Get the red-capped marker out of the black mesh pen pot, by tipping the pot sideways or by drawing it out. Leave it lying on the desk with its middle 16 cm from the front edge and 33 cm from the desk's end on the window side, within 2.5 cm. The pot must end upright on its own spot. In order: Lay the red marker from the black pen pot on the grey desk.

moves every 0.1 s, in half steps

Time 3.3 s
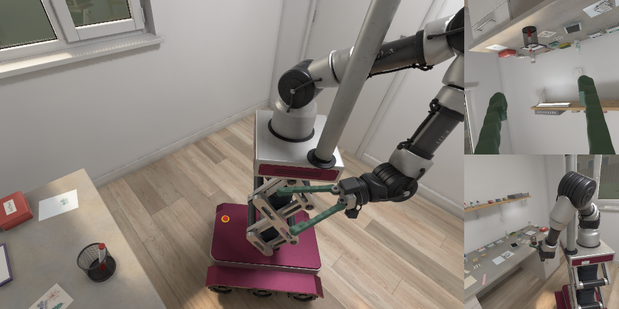C543 R536627338405530487515504401096e617530377

R497500503500500500460
R514496503500500500460
R540490507503500499460
R570486513507500498481e494472523
R592484520511500497500e484472516
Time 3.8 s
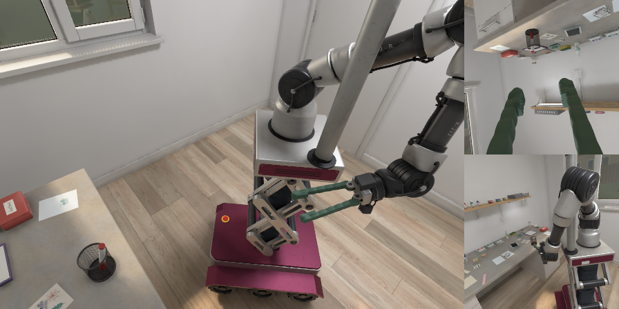C543 R548625340406531488515507401048e615526380

R608484525518498497500e496480520
R616486532525494500500e525498533
R618488539531490502500e542512539
R618492545535488503500
R614494550537486504500
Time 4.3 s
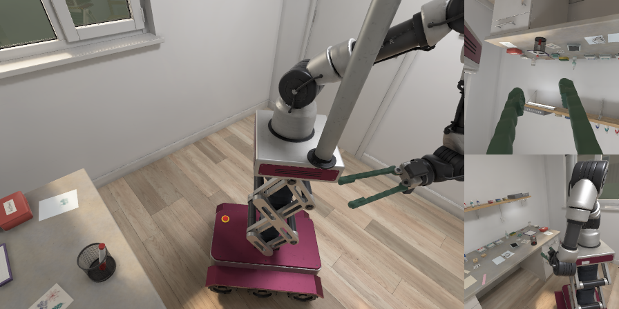C543 R578622349407534488523530407048e617521389

R608494555539486502500
R605492564542484501500e540526526
R601490571544484500500e539524530
R592482579543484497500e530516529
R581474586542484493500e520504530
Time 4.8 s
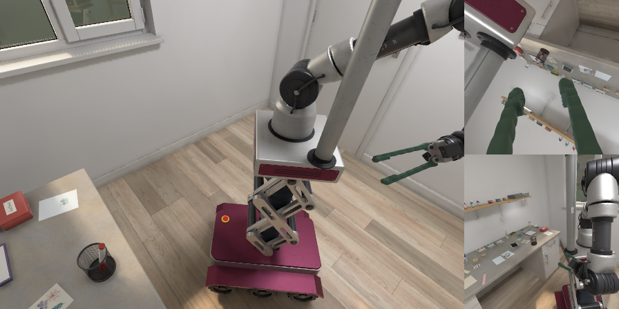C543 R609619370409539487537564433048e621521397

R567462596538486487500e505488535
R549452600532490481500e488474536
R533442604527494475500e468458540
R514434604522498471500e452448543
R498430602515502467500e434442546
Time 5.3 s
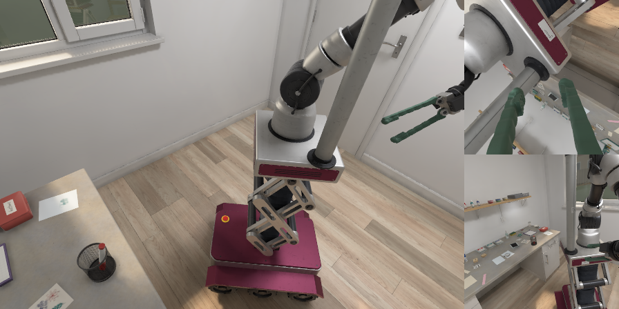C543 R620604398421561492557568455048e608505409

R484428600508506463500e416440550
R468428597505512460500e395442543
R457432591501518458500e380452538
R450436582497524457500e371462552
R448446569495528458500
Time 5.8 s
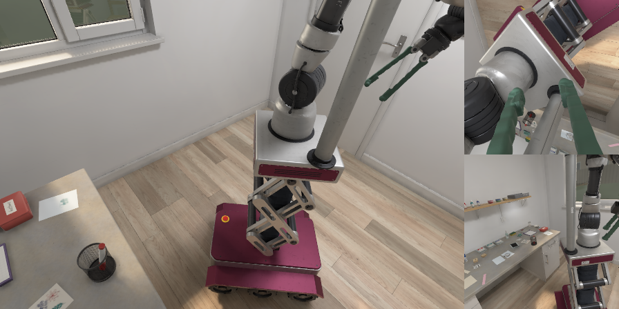C543 R611586423450587501573542446048e568488427

R446450560493532458500
R446454548493538458500
R448454536492542460500e381524568
R449450521490546459500e388536566
R448444510492548461500e403546569
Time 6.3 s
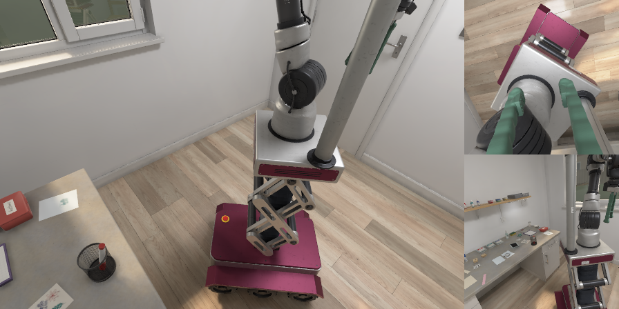C543 R597573433490599504558509419048e521495456

R446440497492550466500e426552570
R445438488492552468500e448556569
R440436478492554472500e467552569
R435438472493556477500e488546568
R435448468492560480500e507540568
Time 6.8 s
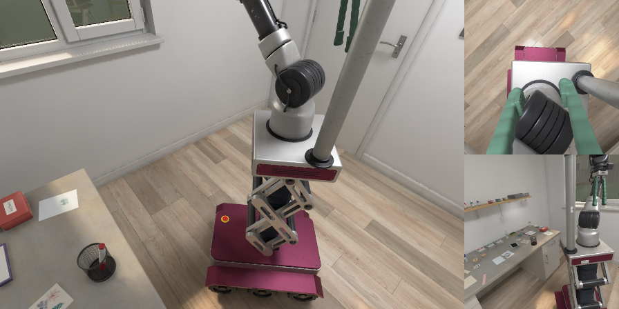C543 R579556429521598495511492401048e498517479

R439456463492560485500
R446468459493562489500
R458480456494562494500
R474490451493564496500
R497500446492562499500e546522553
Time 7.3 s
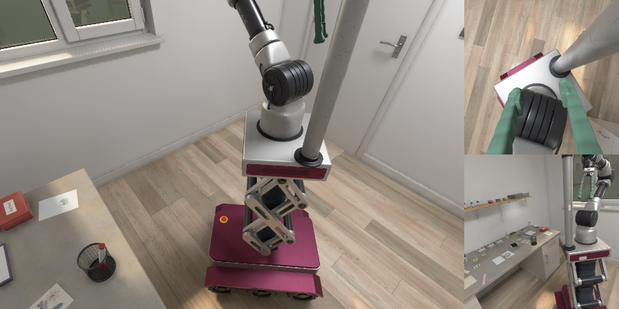C543 R561550419525594475454489412048e508524496

R485510438491564503500e548520547
R454514434488564504500e556512542
R440518432488562504500e565502534
R433522427487562506500e573486520
R428530419488562511500e583470502
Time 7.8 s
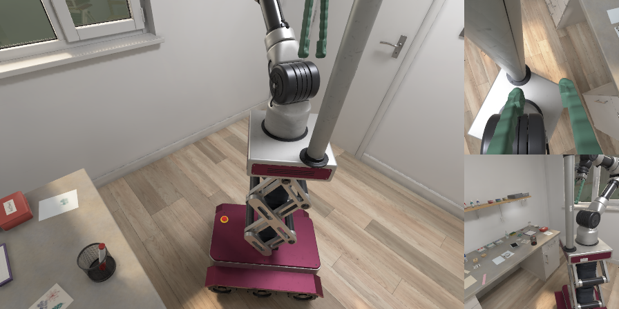C543 R551554402504592460416481449048e527522504

R425532414489562515500e592456484
R427536415491558516500e587448466
R429540415491556516500e581438445
R430542420492548516500e569434426
R413544425495544515500e557430405
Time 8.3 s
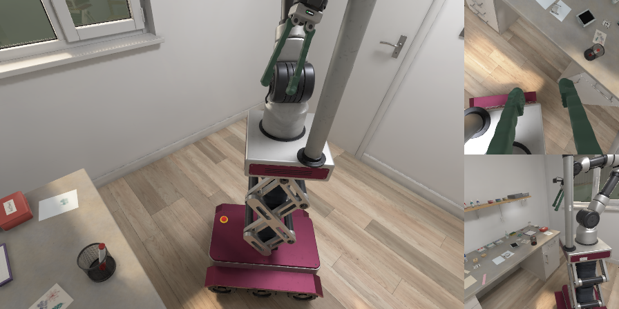C543 R528565379471587460405469499048e551505491

R402550434496538511500e538434391
R398558439499534508500e523438375
R401564448500528506500e507446370
R403572455501522504500
R408576461499516502500
